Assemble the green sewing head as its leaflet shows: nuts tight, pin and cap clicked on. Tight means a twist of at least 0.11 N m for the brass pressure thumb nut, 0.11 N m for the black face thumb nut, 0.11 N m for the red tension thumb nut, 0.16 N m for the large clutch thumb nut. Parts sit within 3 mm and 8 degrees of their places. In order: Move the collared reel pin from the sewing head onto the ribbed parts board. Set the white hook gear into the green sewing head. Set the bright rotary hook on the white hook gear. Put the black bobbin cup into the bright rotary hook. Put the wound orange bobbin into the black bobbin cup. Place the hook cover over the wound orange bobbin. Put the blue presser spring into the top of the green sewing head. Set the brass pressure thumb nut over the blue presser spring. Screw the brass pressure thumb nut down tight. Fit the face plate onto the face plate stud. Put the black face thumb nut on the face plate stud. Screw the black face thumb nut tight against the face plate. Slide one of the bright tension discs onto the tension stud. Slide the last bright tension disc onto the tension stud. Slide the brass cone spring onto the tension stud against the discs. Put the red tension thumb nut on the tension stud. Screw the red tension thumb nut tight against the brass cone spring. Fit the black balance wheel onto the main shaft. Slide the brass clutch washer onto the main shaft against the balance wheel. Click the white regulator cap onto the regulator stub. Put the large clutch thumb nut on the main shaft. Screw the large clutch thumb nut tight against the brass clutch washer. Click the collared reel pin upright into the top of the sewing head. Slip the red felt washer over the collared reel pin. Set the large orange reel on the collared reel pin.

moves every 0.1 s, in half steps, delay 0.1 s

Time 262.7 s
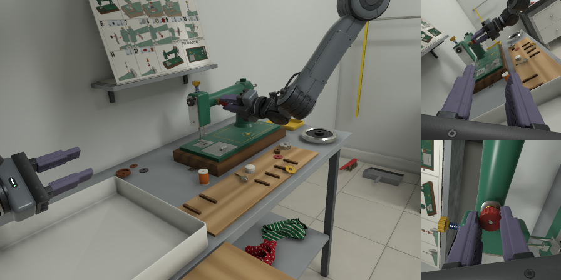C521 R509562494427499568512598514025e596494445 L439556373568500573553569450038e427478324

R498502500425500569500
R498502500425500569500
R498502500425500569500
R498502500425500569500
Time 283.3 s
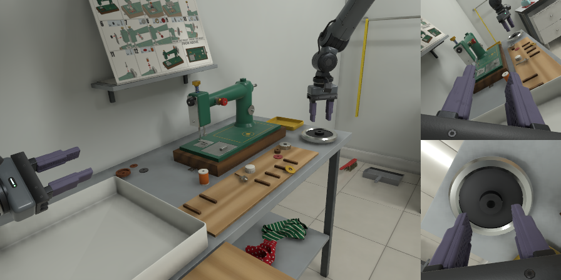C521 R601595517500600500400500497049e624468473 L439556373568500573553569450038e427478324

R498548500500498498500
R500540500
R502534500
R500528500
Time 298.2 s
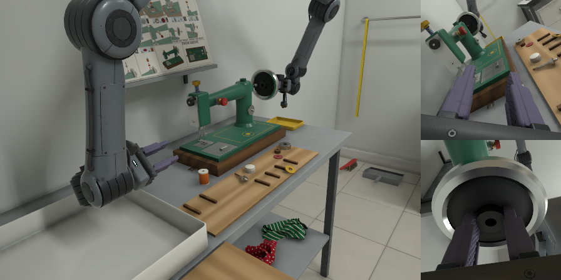C521 R553562559433476430573495432032e613494567 L471576426569500573552569450038e459498376

R481498492
R487496490
R493496493
hold
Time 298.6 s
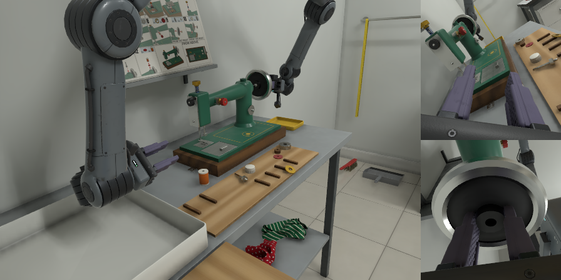C521 R549562557433476429574495432032e612494567 L471576426569500573552569450038e459498377

hold
hold
hold
hold
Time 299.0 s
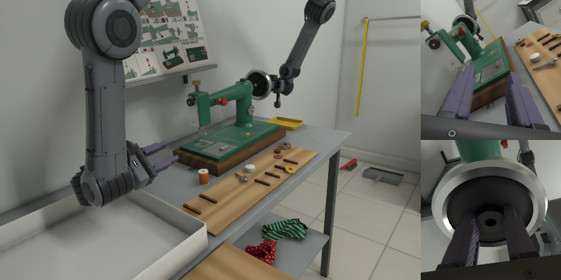C521 R549562557433476429574495432032e612494567 L471576426569500573552569450038e459498377

R498496498
hold
hold
hold
R491496493
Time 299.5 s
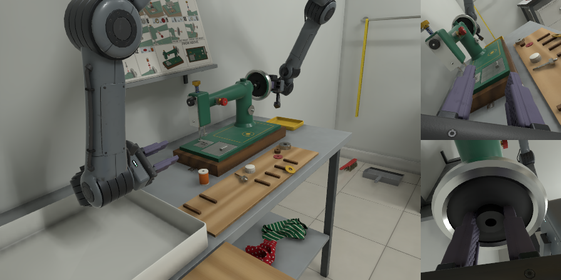C521 R549562557433476429574495432032e612494567 L471576426569500573552569450038e459498377

R482496484
R480496482
R484498484
R484498486
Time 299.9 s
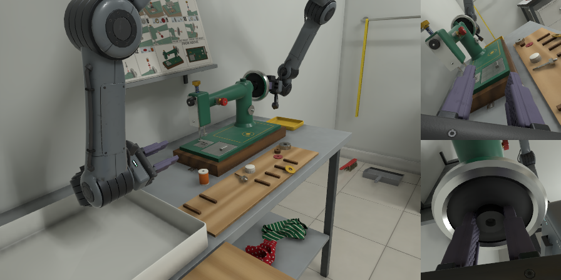C521 R545562553433476429574495432032e612494567 L471576426569500573552569450038e459498377

R482498484
R482498484
R482498484
R489498491
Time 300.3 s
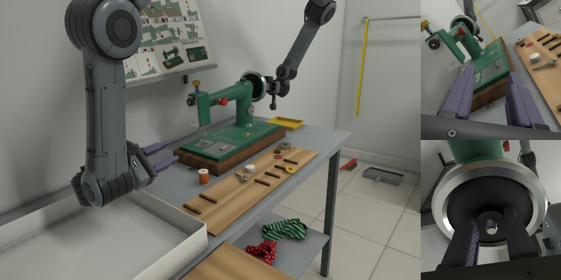C521 R542562550434475429574495433032e612495566 L471576426569500573552569450038e459498377

hold
hold
R496500500500502500515
hold
R498500500500500500500
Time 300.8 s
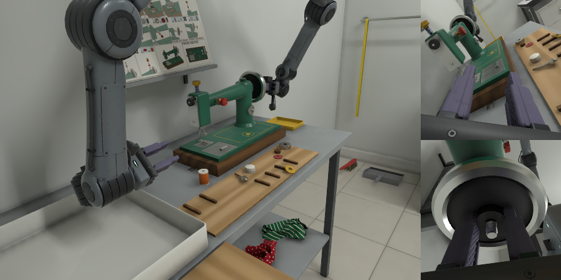C521 R542562550433476430573495432032e613495566 L471576426569500573553569450038e459498377

R498500498
R502502502
R518508518
R540514533502500500500
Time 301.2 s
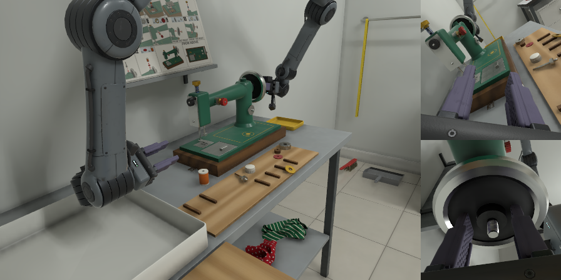C521 R542562550433476430573495432047e612495566 L471576426569500573552569450038e459498376

R556514515510502497500
R565512484520502496500
R571512453529502492500
R571510437535502492500
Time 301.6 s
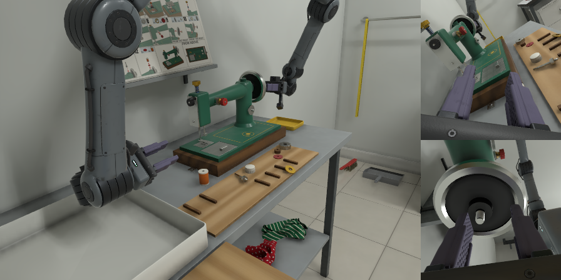C521 R555565551432485428573500431047e622488568 L471576426569500573552569450038e459498377

R575508433535500492500
R575508433535500492500
R574508431535498492500
R574508431537496492500
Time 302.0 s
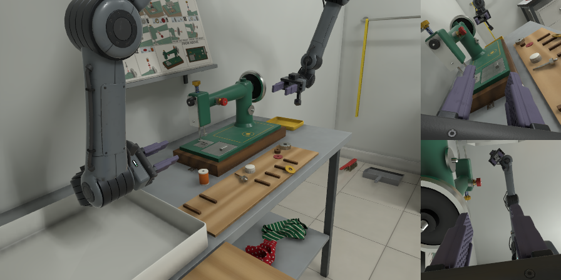C521 R571567536431509428573515433047e635473570 L471576426569500573552569450038e459498377

R575508435537496492500
R575508435535494492500
R575508433535492492500
R571508433535492492500
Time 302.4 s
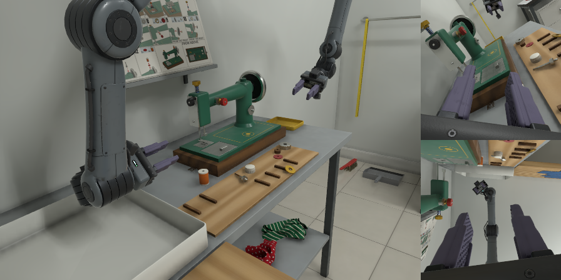C521 R588569521435534432576528442047e643461569 L471576426569500573552569450038e459498377

R561508434533492492500
R549512436533490490500
R531514436533490490500
R515516436533488490500
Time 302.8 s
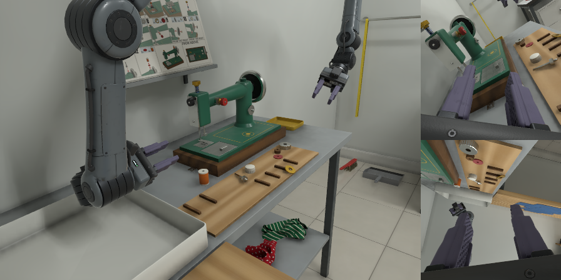C521 R599571508442553438581536454047e646456568 L471576426569500573552569450038e459498377

R496522434533488488500
R478524436535488488500
R460524436533486486500
R447526440531484486500
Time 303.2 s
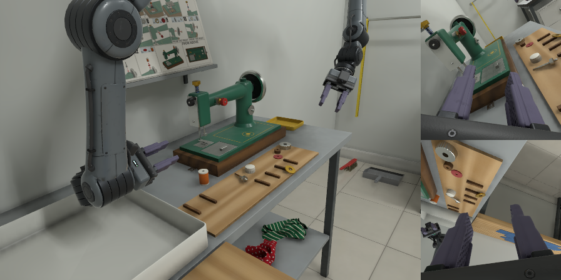C521 R598576491454574451589538474047e646463565 L471576426569500573552569450038e459498377

R438528439531484486500
R436530439530484484500
R436530439530484484500
R434528439530482484500
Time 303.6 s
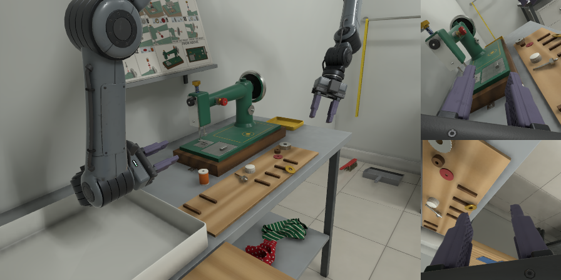C521 R584582478468588465594532493047e639484558 L471576426569500573552569450038e459498377

R434528439530482482500
R435528441528482483500e423610427
R436528439526482481500
R437526441526482479500
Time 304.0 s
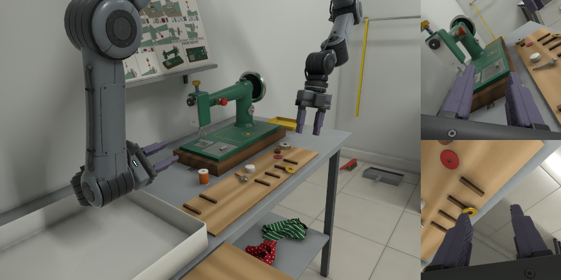C521 R570588464483597481597519513047e623508542 L471576426569500573552569450038e459498376

R441522447526480479500
R448522454524482481500
R464534466515488488500
R477544477505496493500
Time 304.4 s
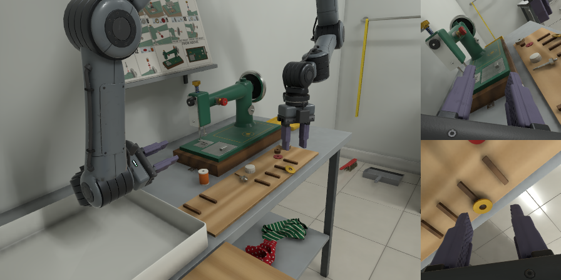C521 R558593454498600497596503527047e607519528 L471576426569500573552569450038e459498376

R493530491502500498500
R498510498
hold
hold
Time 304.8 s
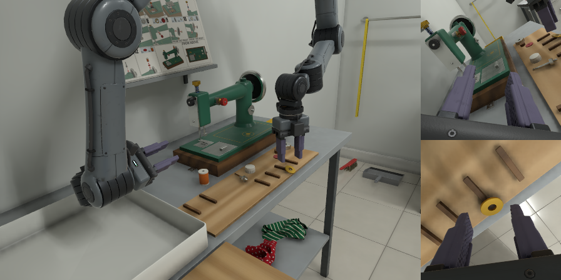C521 R555599451500600500596500529047e605521521 L471576426569500573552569450038e459498376

R502498498498516504500
R500496496497530508500
R500496498495536511500
R500498498495536511500e512496501
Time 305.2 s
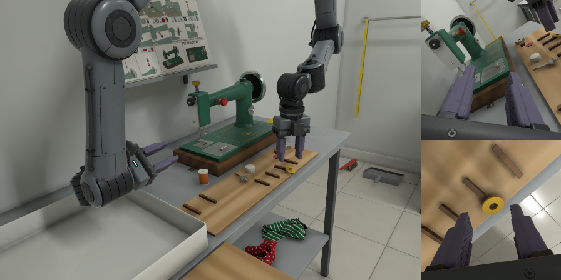C521 R555599450496600498599504514047e605521523 L471576426569500573552569450038e459498376

R500498498495536511500
R502496496493536509500
R500496498493536509500
R500498498493536509500
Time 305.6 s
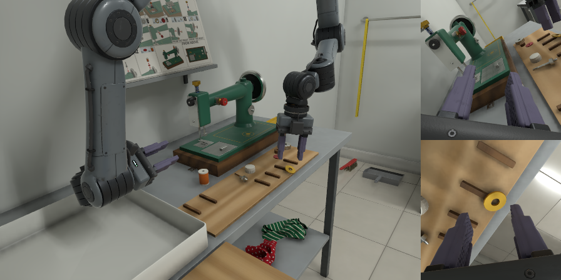C521 R555598450488599496598512486047e609520522 L471576426569500573552569450038e459498377

R500498496491534509500
R500496496491534509500
R500496498491534509500
R500496498489534509500
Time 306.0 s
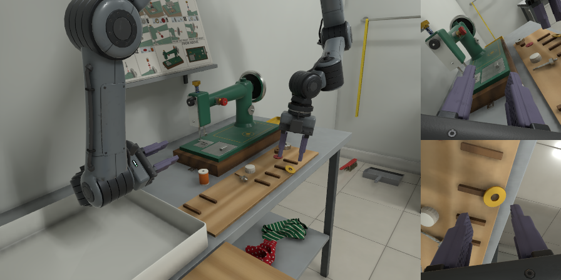C521 R555598449480598494591516462047e612519520 L471576426569500573552569450038e459498377

R500496498487536510500
R500496498487536510500
R500496496487534508500
R498496496487532508500
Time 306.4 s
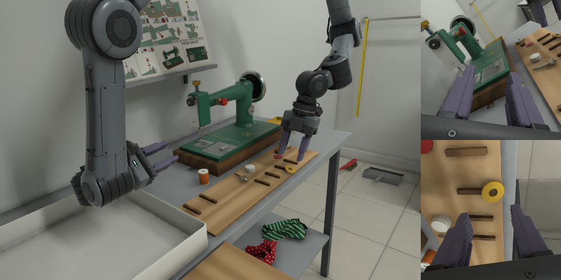C521 R555597448471595491574517435047e621517517 L471576426569500573552569450038e459498377

R500496496485532508500
R502498498485534508500
R500498498485534508500
R500496498485534506500
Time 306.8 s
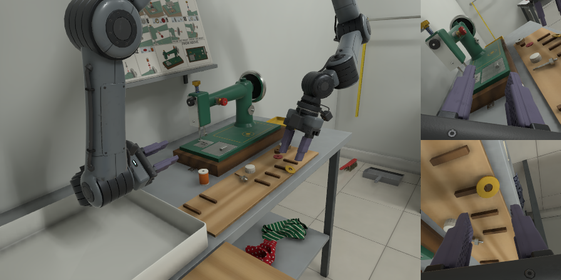C521 R555596448463592489554512416047e626514516 L471576426569500573552569450038e459498377

R502498498486534504500
R502498500490534501500e510498483
R502498500494534499500
R502500500498536496500
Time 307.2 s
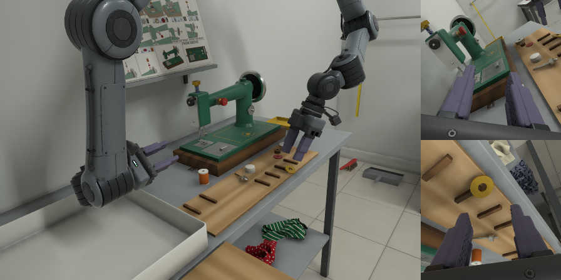C521 R555595448458590491530505405047e629514512 L471576426569500573553569450038e459498376

R504500500497538494500
R504500500497538494500
R504500502500536496500
R504500500500536498500
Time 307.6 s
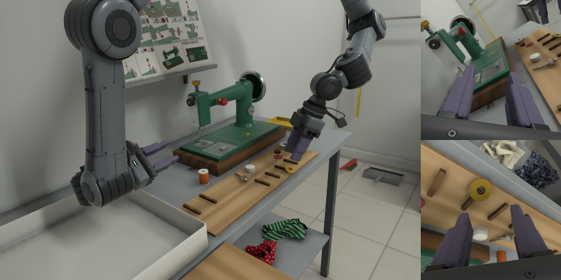C521 R556595448460592501501502400047e630513501 L471576426569500573552569450038e459498376

R504502500500538500500
R504500502500538500500e493496459
R504500502500538500500
R502502502500538500500
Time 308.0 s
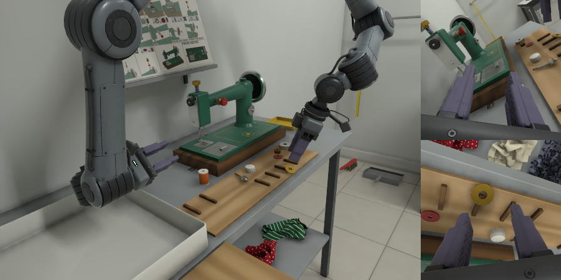C521 R557595448462592512472501404047e630512492 L471576426569500573552569450038e459498377

R504502500500538502500
R504500502500536504500e500488452
R504500502500536504500e504482447
R502504502500536504500e501478443
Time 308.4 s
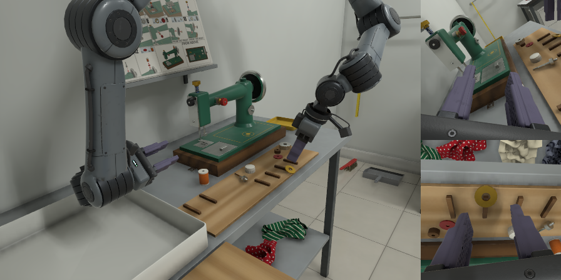C521 R557596448466591523446501416047e629509481 L471576426569500573552569450038e459498376

R502520500500526504500e496482452
R504534498500516502500e489492471
R504526500
hold
